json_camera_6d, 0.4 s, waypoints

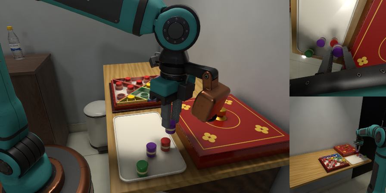R 66 61 470, 0 89 46, 74 -31 60, 26. Camera 366, 0 -89 -46
{"arm": {"position": [0.066, 0.061, 0.470], "rotation": [-0.672, -0.343, 0.656, 0.740, -0.310, 0.596], "gripper": 0.026}}

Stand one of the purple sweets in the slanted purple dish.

{"arm": {"position": [0.064, -0.016, 0.606], "rotation": [-0.672, -0.341, 0.657, 0.740, -0.315, 0.594], "gripper": 0.023}}
